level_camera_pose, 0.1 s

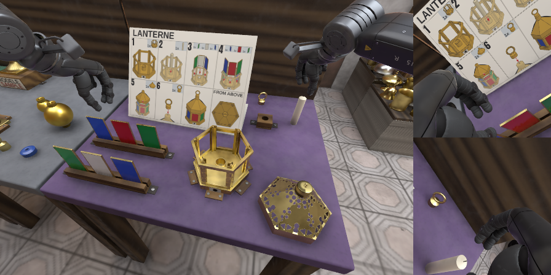R 288 299 519, 22 97 8, -5 -7 100, 40, tips 15 19 125, 24 75 125, 6 74 126, -10 40 66, -21 39 59. L -271 273 412, 0 100 0, -24 0 -97, 19, tips 15 -29 125, 24 -64 126, 6 -64 125, -10 -40 66, -21 -39 60. Base. Head 6 32. Camera 450, -2 70 71, 100 2 0
R572575380522597508495493600040t500500500i500500500m500500500r500500500l500500500 L432568353500600500476500403019t500500500i500500500m500500500r500500500l500500500 B500500500 E500500

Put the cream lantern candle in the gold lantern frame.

R573576380508600503503497600039l501500500
